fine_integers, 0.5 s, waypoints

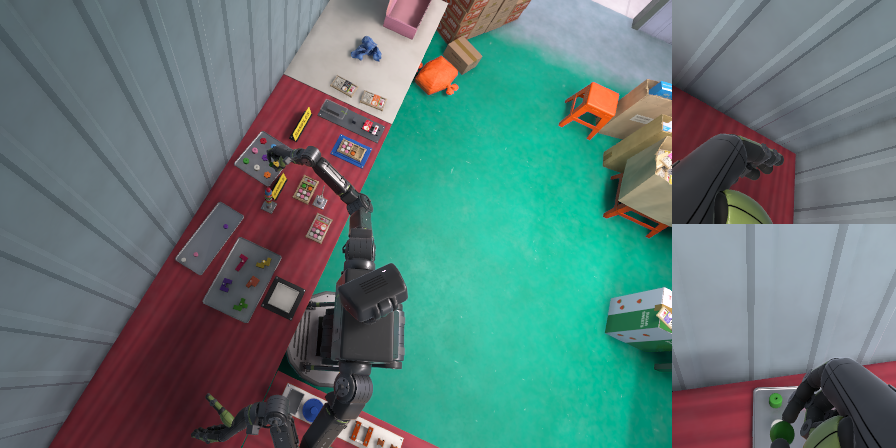R 403 -629 184, 43 28 -86, 62 -78 6, 7, tips 18 31 106, 18 62 108, 6 43 69, -10 41 61, -21 40 55. L 478 323 425, 93 -33 -18, -23 -88 42, 96, tips 15 12 123, 21 -106 124, 4 -106 125, -13 -107 122, -28 -104 102. Base. Camera 289 178 1761, -11 -34 -93, -99 -7 14
40283,-62866,18406,-27445,-9732,-7899,651,1810,3105,10624,1783,6166,10803,647,4346,6851,-959,4075,6116,-2124,4044,5534,47804,32346,42459,20905,1089,16212,9600,1502,1197,12309,2112,-10564,12424,399,-10617,12530,-1256,-10691,12154,-2816,-10436,10223,0,0,0

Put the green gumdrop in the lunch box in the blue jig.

25636,-72933,14277,-30211,-3829,-7182,408,1821,3225,10561,1789,5920,10693,643,4348,6842,-969,4095,6164,-2092,4021,5557,47739,32350,42483,20897,1101,16219,9600,1500,1195,12310,2112,-10562,12425,400,-10616,12531,-1257,-10692,12153,-2817,-10435,10223,0,-2,-1
